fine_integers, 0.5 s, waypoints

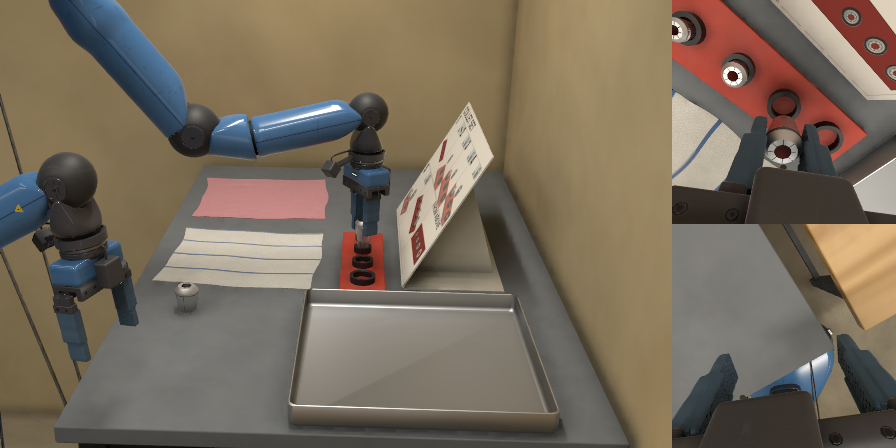R 410 -121 125, 14 4 -99, 1 -100 -4, 94. L 535 493 96, 0 -1 -100, 81 -58 0, 32. Base. Camera 1152 -959 711, -39 84 -36, 90 43 1
40961,-12138,12535,-30960,-48,-2156,9400,53529,49266,9583,27918,14319,-55,3196,0,0,0

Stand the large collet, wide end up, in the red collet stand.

40934,-12074,12549,-30960,-48,-2159,9400,53529,49266,7083,27923,14341,-76,2243,-43,-99,-11
